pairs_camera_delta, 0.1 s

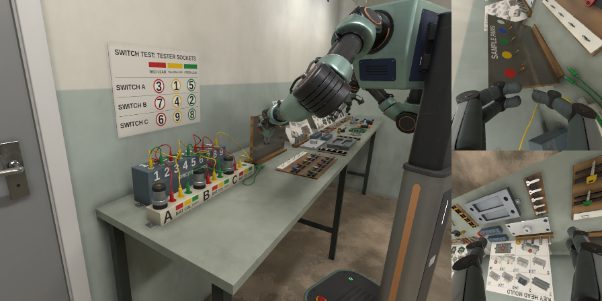R 627 -199 1421, -11 74 66, -78 35 -52, 126, tips 0 -75 146, 12 74 147, -12 74 147. L 164 -82 1138, -3 16 99, 8 98 -15, 14, tips 0 16 129, 12 -15 131, -12 -15 131. Base. Camera 420, 1 -96 -28

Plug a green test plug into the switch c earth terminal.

R: position x=+0 y=+0 z=+0 rotation rx=+0.0 ry=+0.0 rz=+0.1 index index_x=+0 index_y=+0 index_z=+0 middle middle_x=+0 middle_y=+0 middle_z=+0 | L: position x=+1 y=+13 z=+13 rotation rx=-9.1 ry=+6.4 rz=+12.2 grip=-1 thumb thumb_x=+0 thumb_y=+0 thumb_z=+0 index index_x=+0 index_y=+0 index_z=+0 middle middle_x=+0 middle_y=+0 middle_z=+0 | base forward=+0 left=+0 turn_left=+0.0
